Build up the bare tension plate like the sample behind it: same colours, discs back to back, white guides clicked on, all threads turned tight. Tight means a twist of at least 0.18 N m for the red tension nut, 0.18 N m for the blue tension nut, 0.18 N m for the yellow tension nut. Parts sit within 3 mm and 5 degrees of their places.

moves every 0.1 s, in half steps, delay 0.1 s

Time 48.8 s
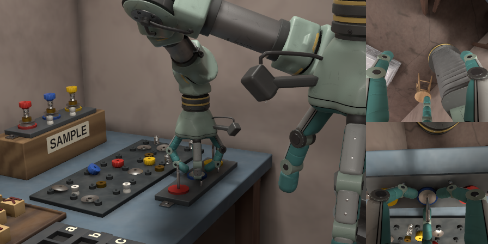C516 R509611538500600500413500450042t500472632i525514632m475515632e493511484 L540551363500600500442500581142t500582647i571459647m429459647e597508325

R502450499
R504420498
R489404497
R461406491500498500500
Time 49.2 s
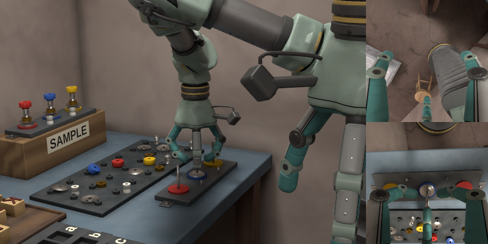C516 R508603538500600500413500450042t500472632i525514632m475515632e495507482 L540551363500600500442500581142t500582647i571459647m429459647e597508325

R426426485500496500500
R396456481500494500500e504504448
R376480476e491526455
R368494474500496500500e485540463
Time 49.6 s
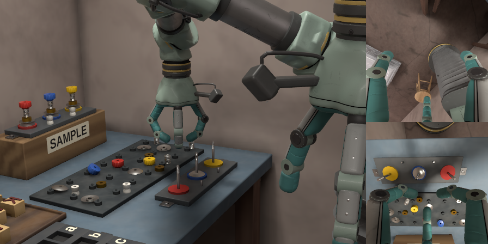C516 R494593536500600500415500448042t500471632i525514632m475515632e498503473 L540551363500600500442500581142t500582647i571459647m429459647e597508325

R362500472500496500500e480548472
R364500471500494500500
R364500471
R364500471499496503500
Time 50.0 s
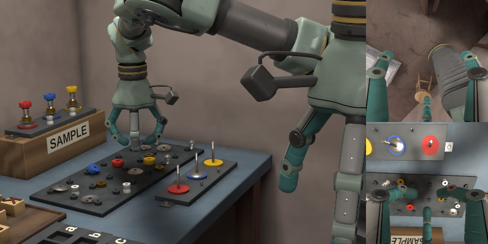C516 R471593531501600501416501446042t500471632i525514632m475515632e495511469 L540551363500600500442500581142t500582647i571459647m429459647e597508325

R362500472499496503500
R362500472499494503500
R368508474
R378520475499494503500
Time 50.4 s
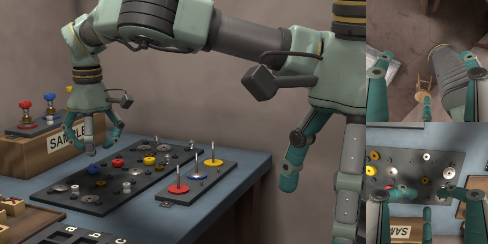C516 R452593528500600500417500444042t500471632i525514632m475515632e492517471 L540551363500600500442500581142t500582647i571459647m429459647e597508325

R404532479e480564543
R441542487e485554531
R474540494
R495528498
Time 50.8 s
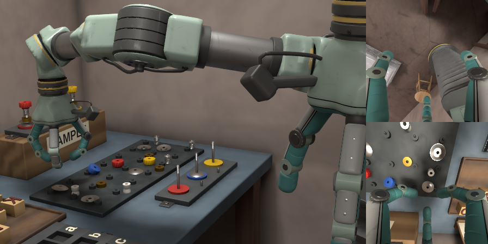C516 R437599525500600500418500442042t500471632i525514632m475515632e488527477 L540551363500600500442500581142t500582647i571459647m429459647e597508325

R502514499
hold
hold
hold
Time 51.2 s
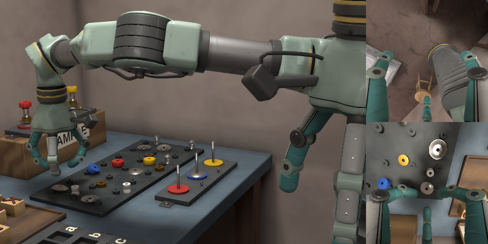C516 R436602524499600500418500442042t500471632i525514632m475515632e488530478 L540551363500600500442500581142t500582647i571459647m429459647e597508325

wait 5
R504496500
hold
hold
hold
R504508498
R504524500
R504544500
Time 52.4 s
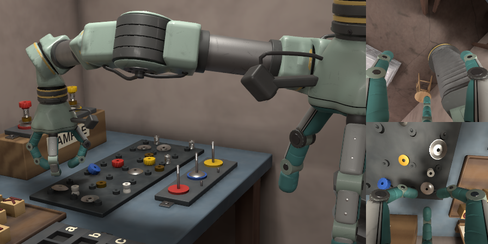C516 R436602525499600500418499442042t500471632i525514632m475515632e488530478 L540551363500600500442500581142t500582647i571459647m429459647e597508325

R504554500500502500500
R504548500
R508534498
R515518494
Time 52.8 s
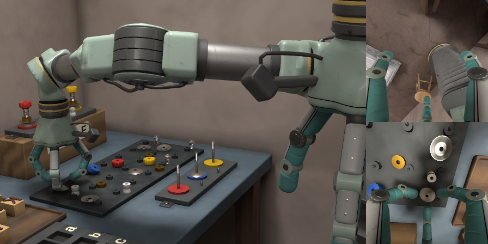C516 R437610525500600500418500443042t500471632i525514632m475515632e487535478 L540551363500600500442500581142t500582647i571459647m429459647e597508325

R520506491
R519500492
R513496495
hold
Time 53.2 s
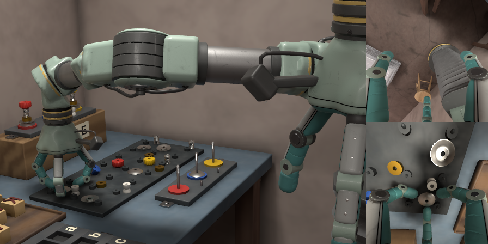C516 R439613524499600500418499443042t500471632i525514632m475515632e487536475 L540551363500600500442500581142t500582647i571459647m429459647e597508325

hold
R504496498
hold
hold
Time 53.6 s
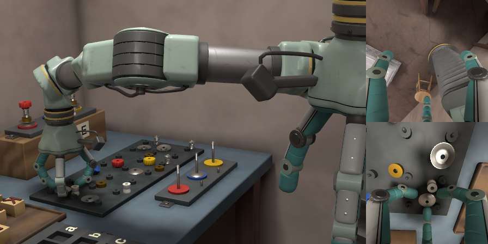C516 R439613523499600500418500443042t500471632i525514632m475515632e487536475 L540551363500600500442500581142t500582647i571459647m429459647e597508325

hold
hold
R496500502
R489504506
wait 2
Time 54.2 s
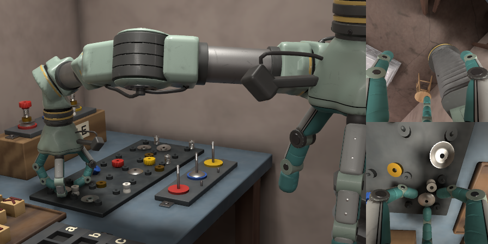C516 R438613524499600500418500443041t500471632i525514632m476515632e487537476 L540551363500600500442500581142t500582647i571459647m429459647e597508325

Rm499500501
Rt500499501
Ri499501501
hold
Rt500504501i497499501m503498501
Rt500505500i496498500
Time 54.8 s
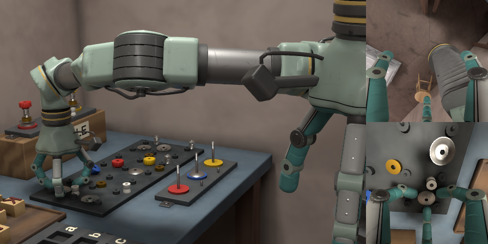C516 R438613524499600500418500443041t500471633i525514632m476514632e487537476 L540551363500600500442500581142t500582647i571459647m429459647e597508325

Rt500505500m504497500
Rt500504500i495498500m505497500
Ri496498500
Rt500503500i496498500m504497500
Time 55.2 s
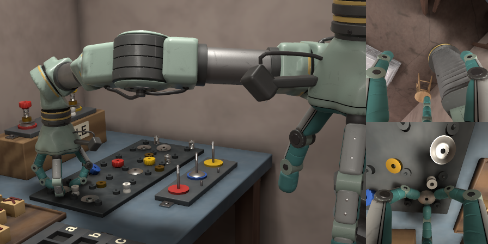C516 R438613524499600500418500443030t500477633i520511632m480511633e487537476 L540551363500600500442500581142t500582647i571459647m429459647e597508325

Rt500503500i496498500m504497500
Rt500500499i498499499m502499499
Rt500502498i496498497m505497497
Rt500503497i494497496m507497496
R502498499
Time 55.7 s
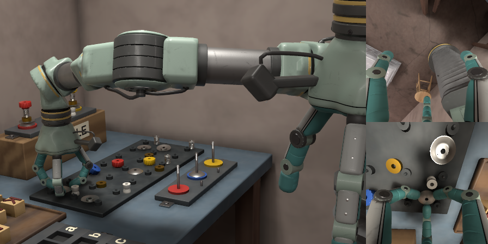C516 R437613524499600500418499443029t500476632i519511632m481511632e487537476 L540551363500600500442500581142t500582647i571459647m429459647e597508325

R502488499m506497497
R502472499
R504440500
R511412499500502500500e511442494
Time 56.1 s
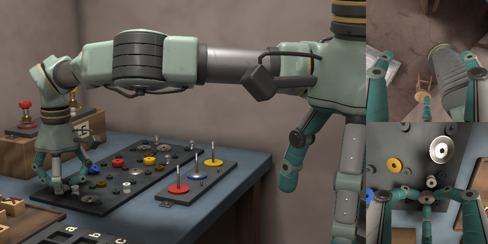C516 R437612524499600500418500443029t500476632i519511632m481511633e487537477 L540551363500600500442500581142t500582647i571459647m429459647e597508325

R530392497e517422482
R556388495500504500500e523410467
R592412494500504500500e529414448
R620446490500506500500e533426435
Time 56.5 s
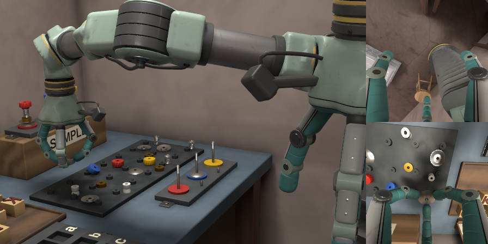C516 R444594523499600500417499444029t500476632i519511632m481511633e490521472 L540551363500600500442500581142t500582647i571459647m429459647e597508325

R639474488e534438432
R648490488501506497500e534448436
R653494488e534450445
R654498487501504497500e534454454
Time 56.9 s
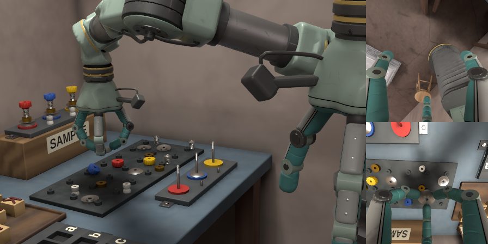C516 R463591522499600500415499447029t500476632i519511632m481511633e495513464 L540551363500600500442500581142t500582647i571459647m429459647e597508325

R654496487499504498500
R650498487500506500500
R635506489
R612516489
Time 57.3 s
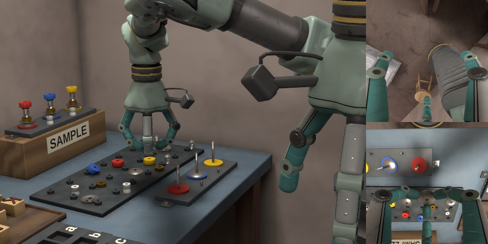C516 R487591520499600500414499449029t500476632i519511632m481511633e500505458 L540551363500600500442500581142t500582647i571459647m429459647e597508325

R573526492501502497500
R541528496
R518524499
R507516501
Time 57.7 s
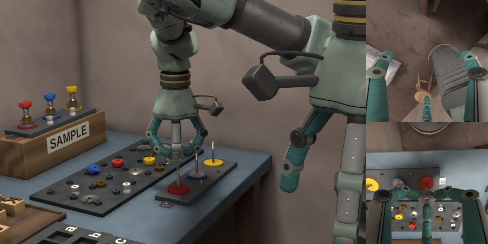C516 R498596519499600501414500450029t500476632i519511632m481511633e501504457 L540551363500600500442500581142t500582647i571459647m429459647e597508325

hold
hold
hold
R502498499
hold
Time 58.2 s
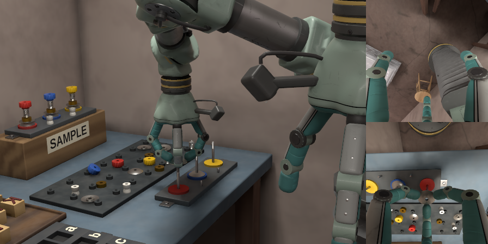C516 R499597519500600501414500450029t500476632i519511632m481511633e500506457 L540551363500600500442500581142t500582647i571459647m429459647e597508325

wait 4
R502498499
hold
hold
R501498502t500503499i494497497m507497496
R501500502
R501504502
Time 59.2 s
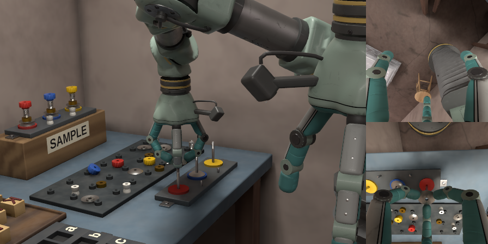C516 R498598519500600501414500450029t500476632i519511632m481511632e500506457 L540551363500600500442500581142t500582647i571459647m429459647e597508325

R502510499e496506502
R502520499
R502530499
R503544501
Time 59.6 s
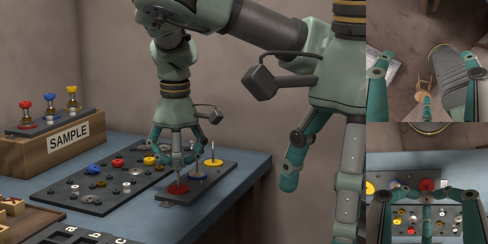C516 R498600519500600501414500450029t500476632i520510632m481511632e499507458 L540551363500600500442500581142t500582647i571459647m429459647e597508325

R504554500
R503554501
R503546501
R503528501
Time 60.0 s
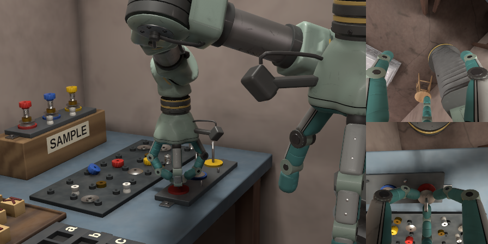C516 R498608519500600501414500450029t500476633i520510632m481511632e496513459 L540551363500600500442500581142t500582647i571459647m429459647e597508325

hold
hold
hold
hold
Rt500502499i497499498m503499498
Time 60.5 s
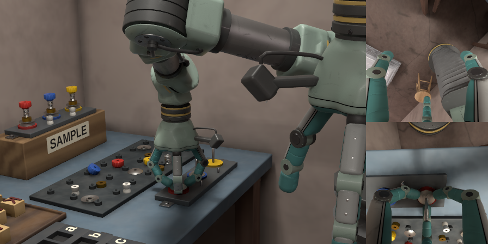C516 R498611519500600501414500450029t500476633i520510632m481511632e495516459 L540551363500600500442500581142t500582647i571459647m429459647e597508325

Rt500499500i499500500m501500500
Rt500498500i501501500m499501500
Rt500497500i503502500m497502500
Rt500496500i505502500m495503500
Rt500496500i505503500m495503500
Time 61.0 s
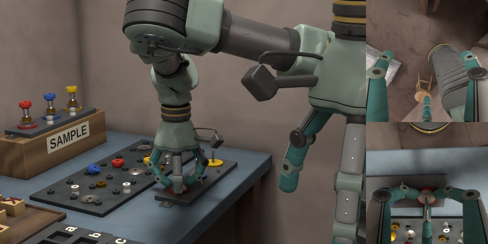C516 R498611519500600501414500450035t500473633i522512632m479512632e495516459 L540551363500600500442500581142t500582647i571459647m429459647e597508325

Rt500498500
hold
R502490499
R502476499
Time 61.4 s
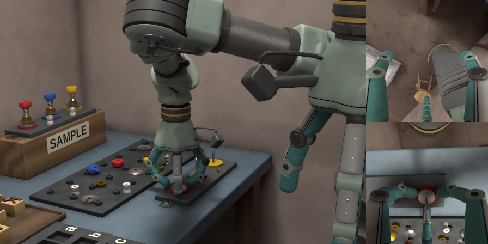C516 R498611519500600501414500450042t500471633i525514632m475514632e495516459 L540551363500600500442500581142t500582647i571459647m429459647e597508325

R502452499
R503422501e530438488
R499406514498502501500
R492404541500504500500
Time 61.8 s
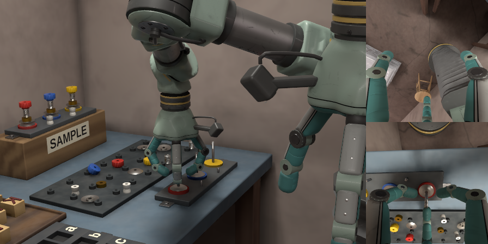C516 R498602519500600500413500450042t500471633i525514632m475514632e498508459 L540551363500600500442500581142t500582647i571459647m429459647e597508325

R481426574500506500500
R471456602
R464480622500506500500
R460494633e475518618
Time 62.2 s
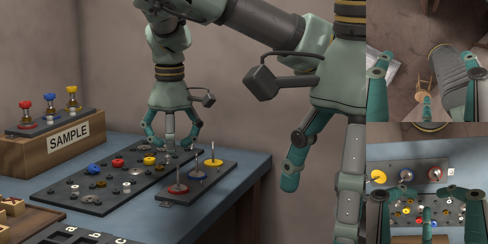C516 R495593530500600500412500452042t500471633i525514632m475514632e499503466 L540551363500600500442500581142t500582647i571459647m429459647e597508325

R459498635500506500500e478524623
R461500635e484530622
R461500635501506502500e489536622
R461500635
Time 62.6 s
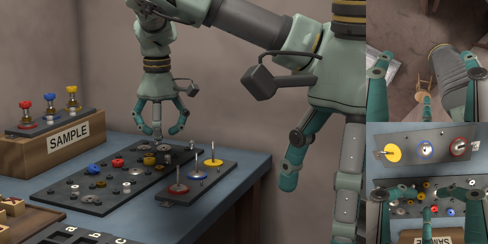C516 R487593555500600500411500455042t500471633i525514632m475514632e495508491 L540551363500600500442500581142t500582647i571459647m429459647e597508325

R461500635501506502500
R461500635501506502500
R463506629501506502500
R464518619
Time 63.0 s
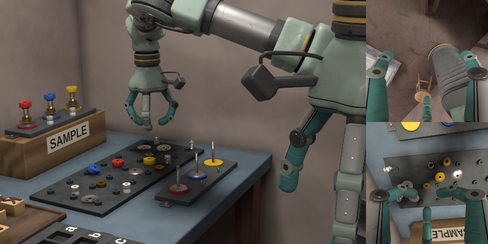C516 R480594576500600500409500458042t500471633i525514632m475514632e496516511 L540551363500600500442500581142t500582647i571459647m429459647e597508325

R473532594501504502500
R484542559
R494540526
R499528507
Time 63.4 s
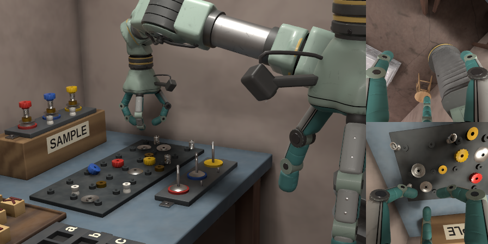C516 R477599588500600499409500459042t500471633i525514632m475514632e498523522 L540551363500600500442500581142t500582647i571459647m429459647e597508325

R503514501
hold
hold
hold
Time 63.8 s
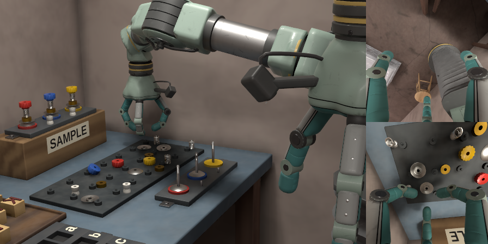C516 R476602588500600500409500459042t500471633i525514632m475514632e498526524 L540551363500600500441500581142t500582647i571459647m429459647e597508325

hold
hold
R502506499
R502518499
R503536501
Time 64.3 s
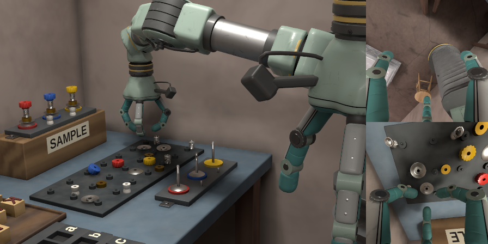C516 R476603588500600500409500459042t500471633i525514632m475514632e498526524 L540551363500600500442500581142t500582647i571459647m429459647e597508325

R503548501e499526507
R503548501e499526507
R502538499e499520507
R502522499
